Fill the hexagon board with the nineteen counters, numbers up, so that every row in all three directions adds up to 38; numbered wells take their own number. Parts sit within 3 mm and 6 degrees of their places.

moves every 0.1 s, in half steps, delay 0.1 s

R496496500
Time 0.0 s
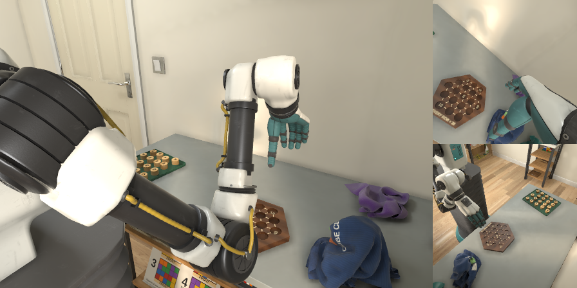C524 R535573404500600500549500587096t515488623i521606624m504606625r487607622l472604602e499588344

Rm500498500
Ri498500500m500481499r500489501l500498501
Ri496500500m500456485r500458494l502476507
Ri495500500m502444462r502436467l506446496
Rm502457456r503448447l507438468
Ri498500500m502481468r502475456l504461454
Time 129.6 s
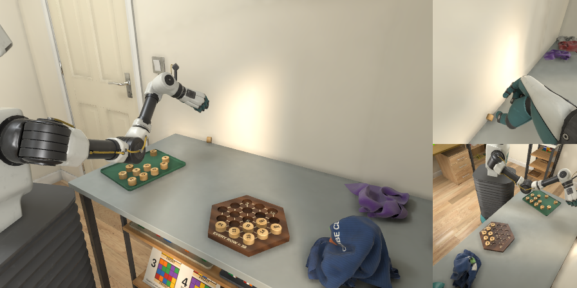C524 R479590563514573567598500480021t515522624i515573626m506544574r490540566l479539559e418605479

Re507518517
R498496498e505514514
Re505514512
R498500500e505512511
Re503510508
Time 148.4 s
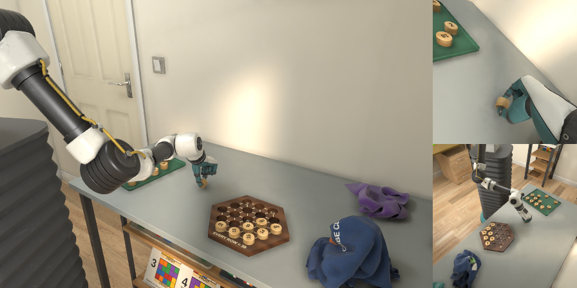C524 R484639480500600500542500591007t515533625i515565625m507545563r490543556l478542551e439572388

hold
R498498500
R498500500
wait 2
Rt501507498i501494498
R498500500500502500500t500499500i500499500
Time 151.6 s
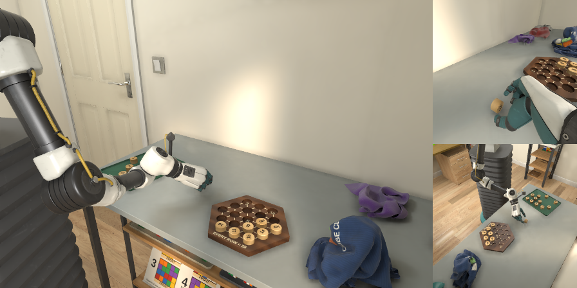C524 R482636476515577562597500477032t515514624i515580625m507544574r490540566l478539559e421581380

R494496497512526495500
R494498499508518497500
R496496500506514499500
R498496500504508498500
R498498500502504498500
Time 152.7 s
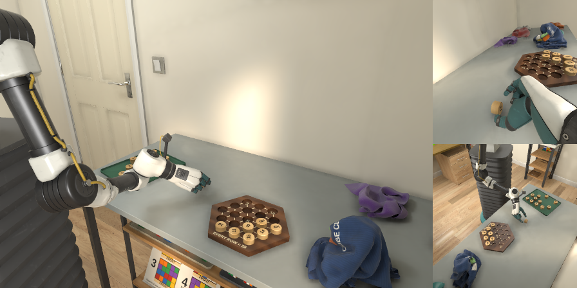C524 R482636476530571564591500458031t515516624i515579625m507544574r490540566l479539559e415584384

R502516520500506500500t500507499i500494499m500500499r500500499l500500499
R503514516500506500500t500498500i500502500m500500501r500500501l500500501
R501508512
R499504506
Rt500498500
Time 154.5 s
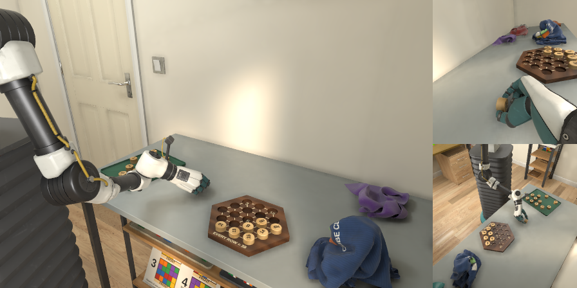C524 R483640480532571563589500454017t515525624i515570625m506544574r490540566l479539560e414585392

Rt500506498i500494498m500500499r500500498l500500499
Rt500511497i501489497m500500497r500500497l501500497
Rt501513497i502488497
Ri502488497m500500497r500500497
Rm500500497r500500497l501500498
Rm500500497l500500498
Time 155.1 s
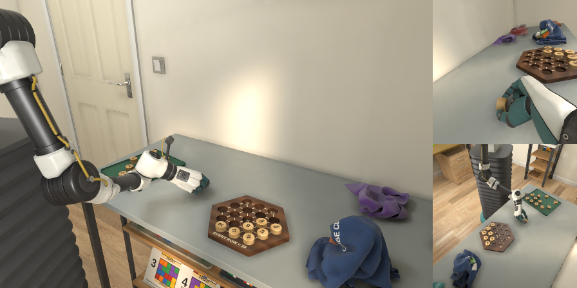C524 R483640480532571563589500454015t515526624i516568625m506544571r490540563l479539557e414585392

Rm500500497r500500497l500500498
Rm500500497r500500497l500500498
hold
R498494500m500500497r500501497l500501498
R500488500
R500482500496498502500
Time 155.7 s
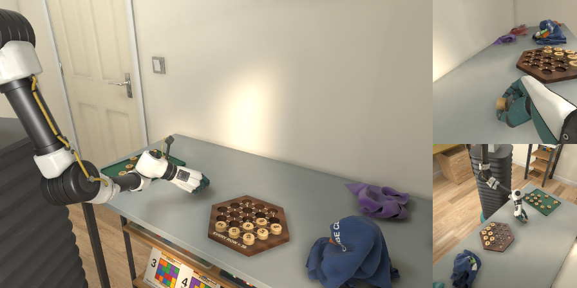C524 R483640480532571563589500454015t515526624i516568625m506544565r490540558l479540553e414585392

R500480500492496503500m500501498r500501499l500501499
R502480500487492507500
R504482500483490509500
R506482501477486510500r499501499l500501499
R506484501471482511500
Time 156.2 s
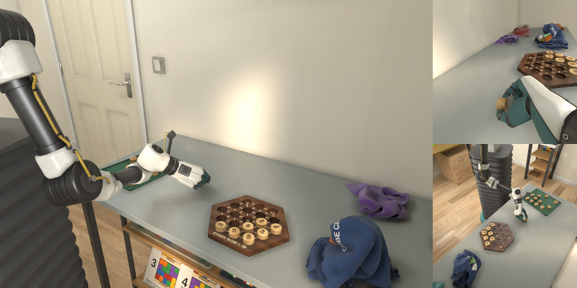C524 R483636480527576559591500458015t515526624i516568625m506545563r490541557l478541552e416585390

R508482501467478511500
R508484501463478513500
R510486501459476512500
R508488503457474510500
R510490501453472510500
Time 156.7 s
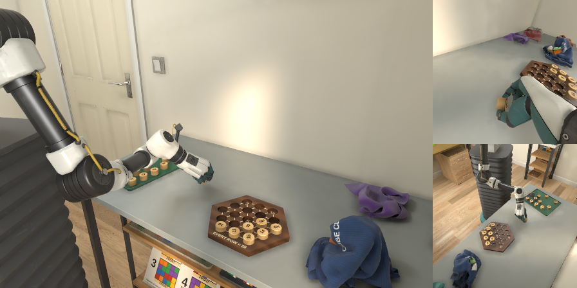C524 R485634479508593535597500477015t515526624i516568625m506545563r490542556l478542551e424582395

R508492503449470507500
R508492503447470505500
R508496503448470501500
R506498503450470499500
R504500500450472497500
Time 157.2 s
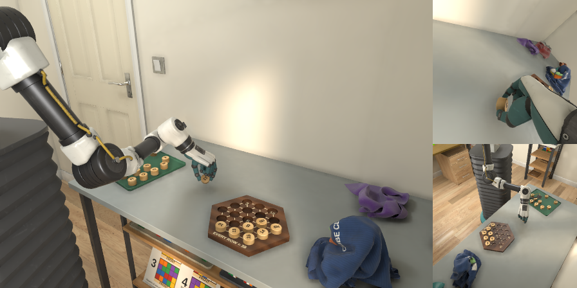C524 R487633478500600499600500499015t515526624i516568625m506545563r490542556l478542551e426581406

R504502500450472495500
R504504500451472491500
R504506500455472490500
R502508500459474490500
R500508500463476489500
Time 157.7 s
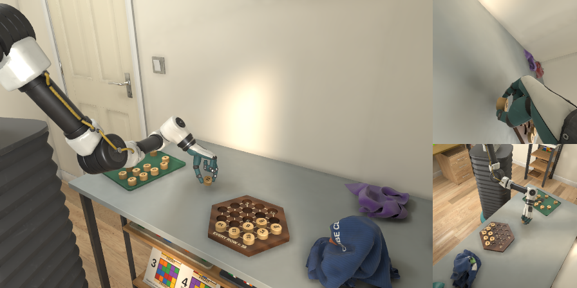C524 R489635477511590457597500525015t515526624i516568625m506545563r490542556l478542551e421579421

R500510500467478489500
R500510498471482489500
R500512498475484490500
R498514498481488490500
R500516498487490493500
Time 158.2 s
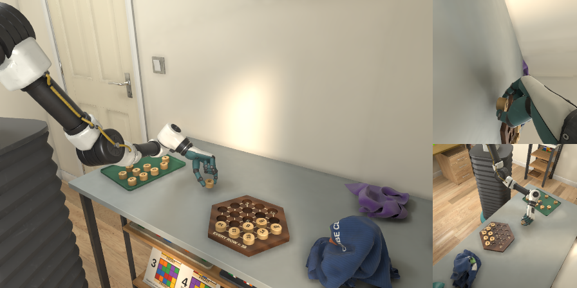C524 R490637476525576440592501539015t515526624i516568625m506545563r490542556l478542551e418579427

R498516498
R498516498496498498500
R498510500
R498504500
R498500500
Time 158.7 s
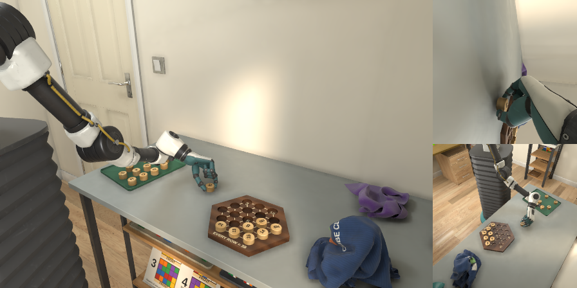C524 R490641476530570436590500543015t515526624i516568625m506545563r490542556l478542551e417578430

R498498498
Rt503512497r500501500
hold
hold
R498498498502500500500t500506499i500494499
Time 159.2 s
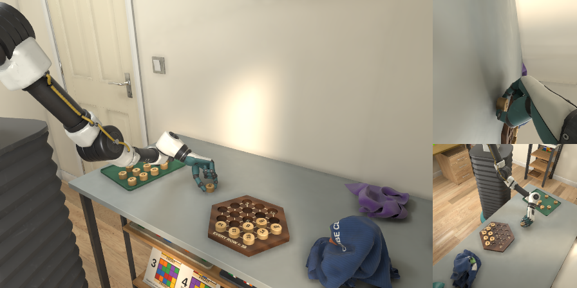C524 R490641476530571436590500543015t516526624i516568625m506545563r490543556l478542551e417578431

R498496498502500502500t499500500i500500501r500499500
R498494498502500502500t499498500i500502500
R498490498502500502500t500496500i501504500
R500484498510500503500t500491500i501507500m500499503r500499502l500499501
R500480498517500508500i500507500m500500506l501497503
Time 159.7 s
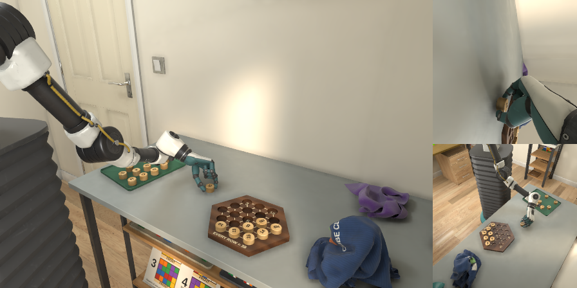C524 R490641475529572437590501543019t515524624i515570625m506545563r490542556l478542551e417578429

R501478494527500513500i499504500m500500506r500499506l500499504
R501476494535500515500t499498500m500500506l501499503
R503476492541500518500m500499505l501499506
R503478492546500520500m500499504r500500502
R503480492546500522500m500500503r500500502
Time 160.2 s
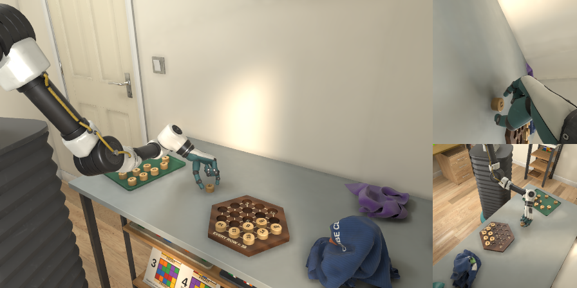C524 R491637475521587456590500543029t515516624i515577625m506544571r490541562l479540556e421581416

R503482490546500522500r500500502
R501486492540500520500r500500502
R501490494537500517500r500500502
R500492498527500513500
R500494498519500510500
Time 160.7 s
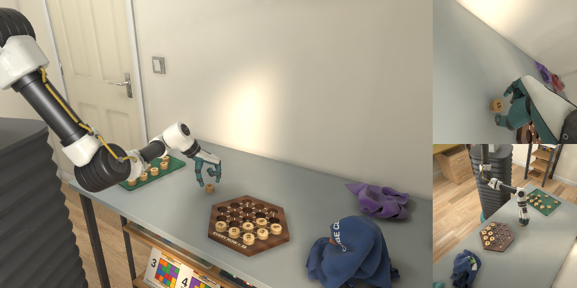C524 R491635475505599489590500543029t515516624i515577625m506544574r490540565l479539559e431578396

R500496498511500507500
R498498498508500505500
hold
R498498500502500500500
hold
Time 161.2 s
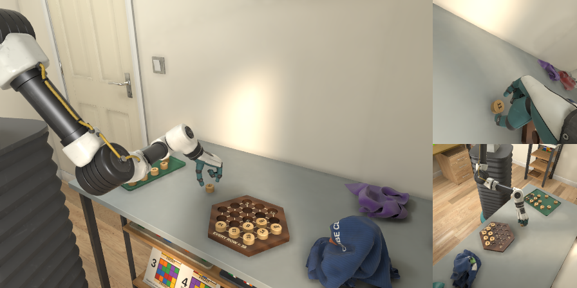C524 R491635475500600500590500543029t515516624i515577625m506544574r490540566l479539559e435576391

hold
R498508500t500505500i500495500
R496518500
R496520500t500505500i500495500
R498514502t500504500i500495500
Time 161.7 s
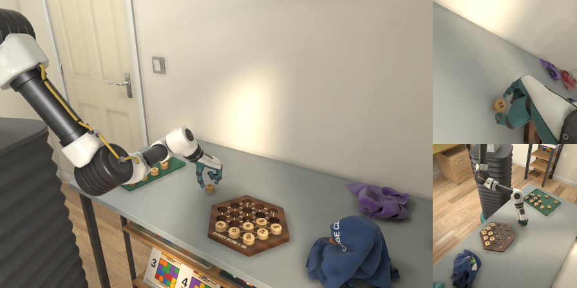C524 R491637474499600500590500543023t515520624i515573625m507544574r490540566l479539559e434576391

R498508500t500504500i500495500
R498504502t500504500i500495500
R498500500500502500500t500504500i500495500
Rt500501500i500498500
R498498500500502500500t501506499i501494499m500500499r500500499l500500499
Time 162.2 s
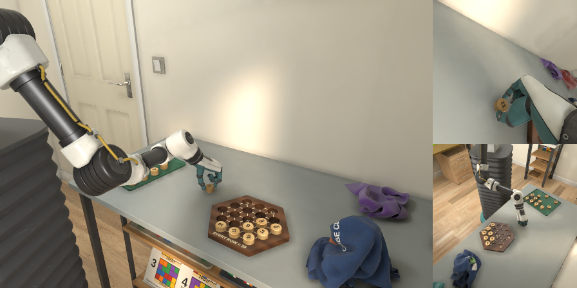C524 R491639474500600500591500542017t515524625i515568626m507544574r490540566l479539559e433577392

Rt501511497i502489497m500500497r500500497l500500498
Rt501513497i502487496l501500497
Rm500500497r500500497
Rt501514497i501486496m500500497r500500497l501501497
R498490502m500500497
R498480502m500500497r500500497l500500498
R500468498i502487497m500500497r500500497l500500498
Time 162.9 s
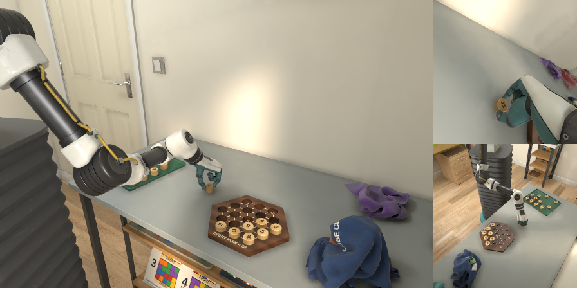C524 R491639475500600500591500542015t515525624i515566625m507544569r490540561l479540555e433577392

R505458492500502500500
R518454482500506500500m500500497r500501497l500501498
R533458467500512500500
R553470447500518500500m500500497
R571480428500526500500m500501498r499501499l500501499
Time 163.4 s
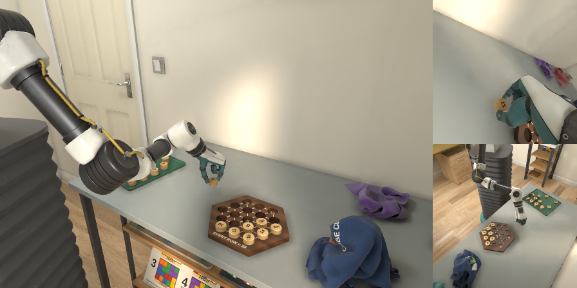C524 R497629469500600500594500535015t515525624i515567625m507544564r490541557l479540552e442570385

R584488415498530500500
R593492406498532500500
R597496402498534500500r500502499l500501499
R602498399500534498500
R595500406500534498500
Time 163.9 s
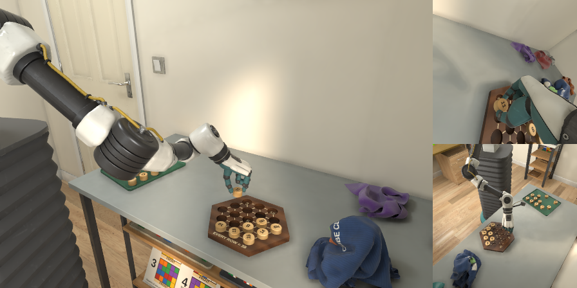C524 R517628449499600500599501512016t515525624i515567625m507545563r490543556l478542551e453557378

R586500413500530500500
R573500424498526500500
R560498437498522500500
R544498454500516498500
R531498467500512498500
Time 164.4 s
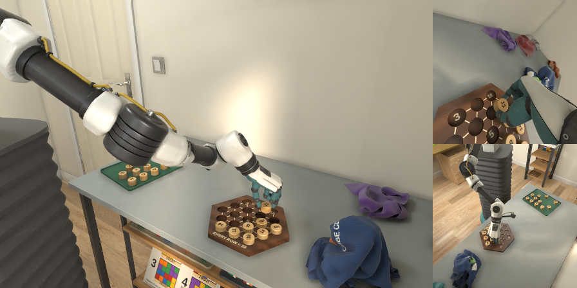C524 R537629430499600500599501489016t515525624i515567625m507545563r490543556l478542551e458550378

R520500478498508498500
R511500487498506500500
R505504492
R502508496
R500512498
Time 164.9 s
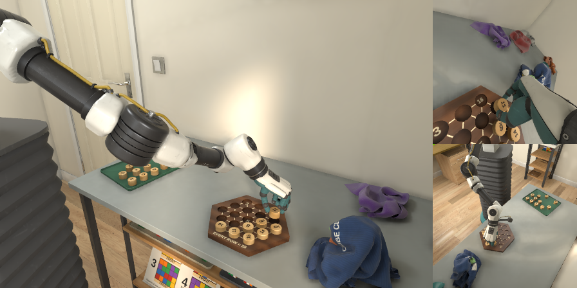C524 R541631426500600500599500484016t515525624i515567625m507545563r490543556l478542551e458551380

R498512500
R496508500
R496504502
hold
hold
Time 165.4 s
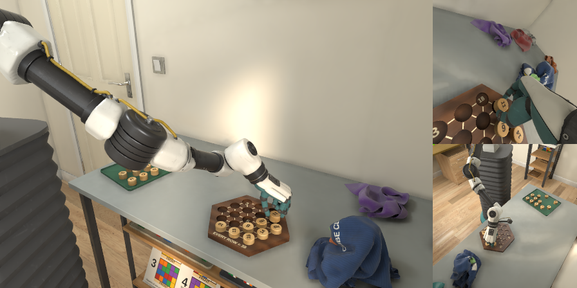C524 R541634425500600500599500484016t515525624i515567625m507545563r490543556l478542551e456555382

hold
R496498502
R496500502
R496504502
R498506502
R498506502
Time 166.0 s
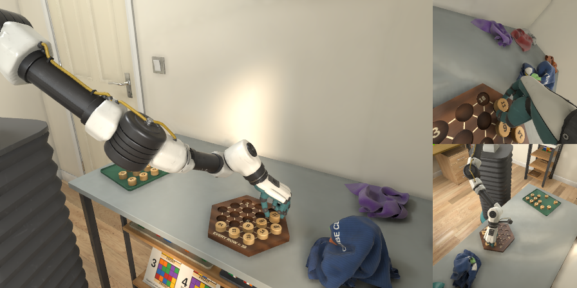C524 R541635426500600500599500484016t515525624i515567625m507545563r490543556l478542551e456555383

R498504502
R496502500
R496502500
hold
hold
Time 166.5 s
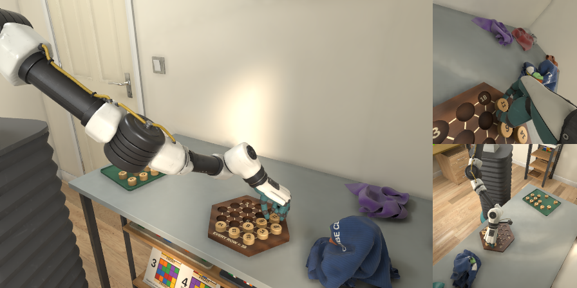C524 R541637426500600500599500484016t515525624i515567625m507545563r490543556l478542551e455557385

hold
Rt500507499i501493499
R498496502500498500500t499500500i500499500
R498494502t500498500i500502500
R498490500t500496500i500504500
R498484500t500491500i500510500m500499503r500499502l500499501
R498478500m500499507r500496504l501497503
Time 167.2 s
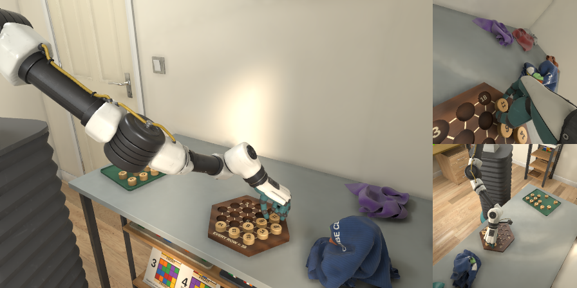C524 R541636426500600500599500485021t514522625i515570626m507545563r490543556l478542551e455557385

R496472500t500496500i500506500m500498507r500499505l500499504
R496466502t501500500m499499507r500499503l501499503
R492468503500496500500i501500500m499500505r500500506l501499505
R485472509500492500500
R468480519500486500500r500499505l500500504
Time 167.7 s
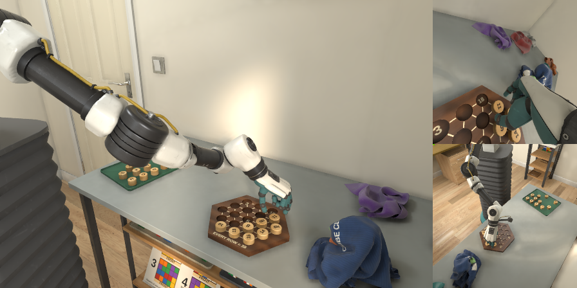C524 R541630426500600500599500486029t515517625i515577626m506543573r490541563l479539556e458551380

R447486533500478500500r500500502l500500502
R423492547500466500500
R404496558500456500500
R391496566502450500500
R385496570502446502500
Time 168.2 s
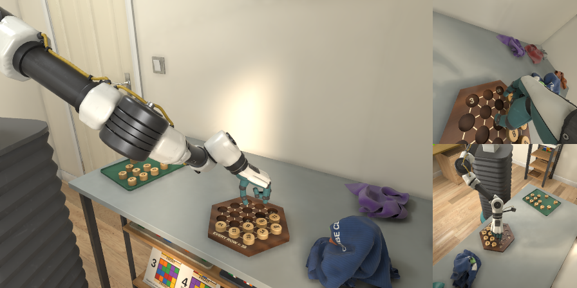C524 R525629436501600500599499512029t515517625i516577626m506543574r490540566l479539559e460544372

R383498576500444502500
R383498576500444502500
R383498576500444500500
R383496574500444500500
R383498576500444500500
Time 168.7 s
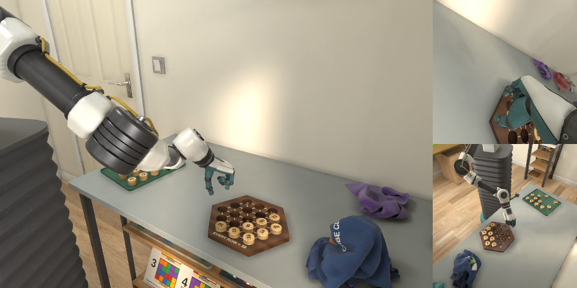C524 R497629453500600500583500555029t515517625i516577626m506543574r490540566l479539559e455549368

R383496576500444502500
R383498574500446502500
R383498574500444500500
R381498575502444500500
R383498576500444500500
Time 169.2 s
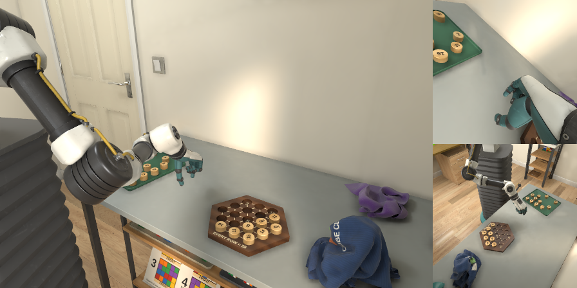C524 R466629473500600500546500589029t515517625i516577626m506543574r490540566l479539559e436571373

R383498576500444502500
R383498576500444502500
R383502576500444500500
R385506574500444500500
R391510568500448500500
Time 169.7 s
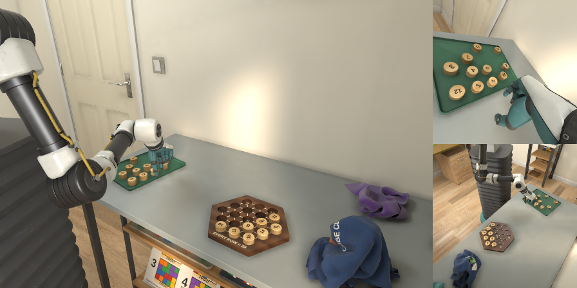C524 R437629491500600500501500600029t515517625i516577626m506543574r490540566l479539559e415585391

R402510561500452500500
R419512549500462500500
R436510540500468500500
R453508528500478500500
R466504521502484500500
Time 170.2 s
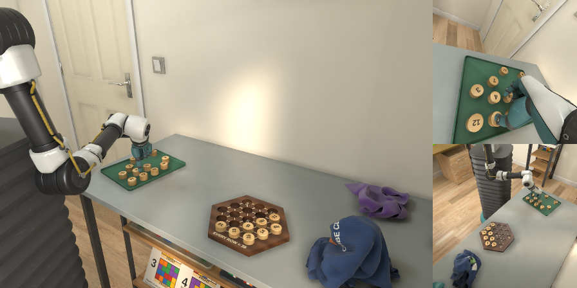C524 R420632502500600500472500596029t515517625i516577626m506543574r490540566l479539559e403588404

R479504512500490500500
R485502507500494500500
R492500503
R494498503500498500500
hold
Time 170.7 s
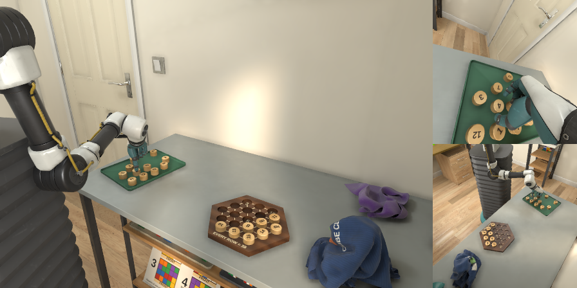C524 R416633504500600500466500594029t515517625i516577626m506543574r490540566l479539559e399588409

hold
hold
R498508500t500505500i500494500
R498518500
R498522500t500505500i500494500
R498516500t500505500i500493500
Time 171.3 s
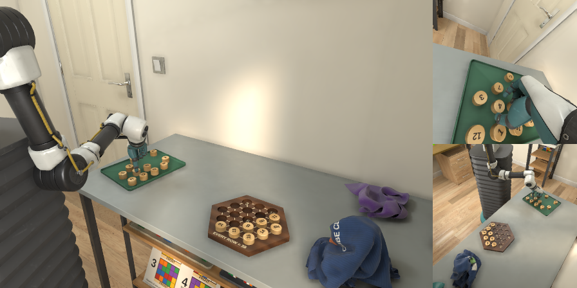C524 R416636505500600500465500594022t515521625i516573626m506543574r490540566l479539559e399588409

R498508500t500504500i499493500
R498504500t500505500i500493500
R498500500500502500500t500502499i500496499
Rt500507499i501492498m500500499r500500499
R498498500500502500500t500512497i501488496m500500497r500500497l501500498
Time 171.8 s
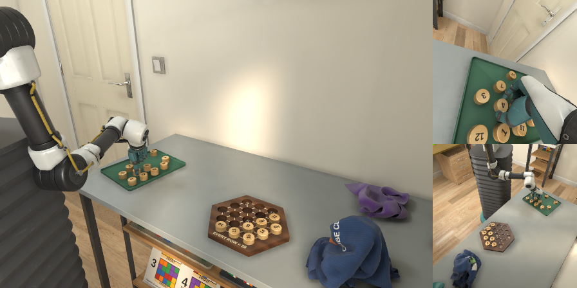C524 R416638505500600500466500594017t515523625i515567626m506543574r490540566l479539559e399588409

Rt501515497i502487496
Rm500500497r500500497l501501497
Rt502515496i502487496m500500497r500500497l501500497
Rm500500497
R498492500m500500497r500500497l500500498
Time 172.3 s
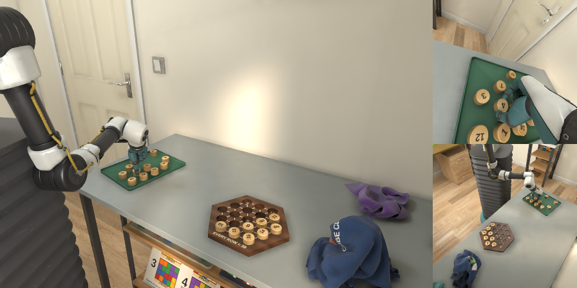C524 R416638505500600500466500594015t515525625i516566625m506544570r490540562l479539556e399588409

R498482500
R500468498500502500500i501486496m500500497r500501497l500500498
R505458494500504500500
R511454489500512500500m500500497r500501498l500501498
R520460480500520500500
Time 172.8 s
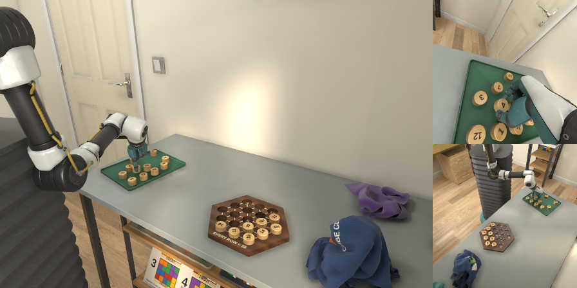C524 R416633504500600500467500595015t515525624i515566625m506544565r490541558l479539553e399588408

R533470471500532500500m500501498r499501498
R544480460500542500500
R553488451500550500500t500514497r500501499l500501499
R559494447500556500500
R561498445500558500500
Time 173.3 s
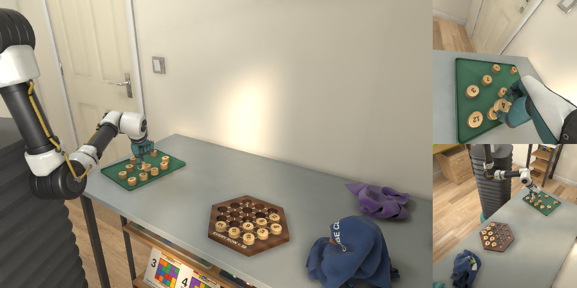C524 R426627495500600500500500600016t515525624i515566625m506545563r490542556l478541551e403588395

R563498444500560498500
R563498444500560498500
R563498444500560500500
R561498445498560500500
R563498444498560500500
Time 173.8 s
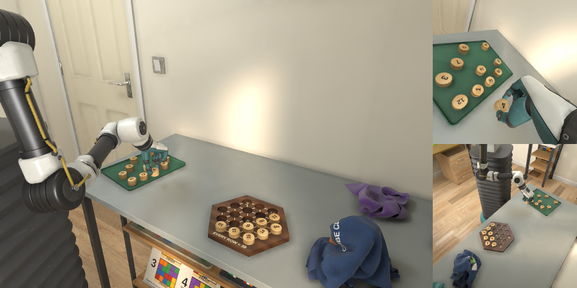C524 R440627483499600501543500590016t514525624i515566625m506545563r490542556l478541551e408586384

R563498446498560498500
R563498446500560498500
R561498445500560500500
R563498444500560500500
R563498444498560500500
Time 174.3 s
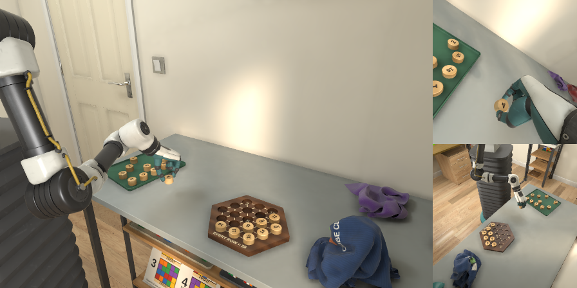C524 R456627469500600501581500558016t514525624i515566625m506545563r490542556l478541551e416582376

R563498444498562500500
R563498446498562500500
R563498446498560500500
R561498445498558500500
R563498444498560498500
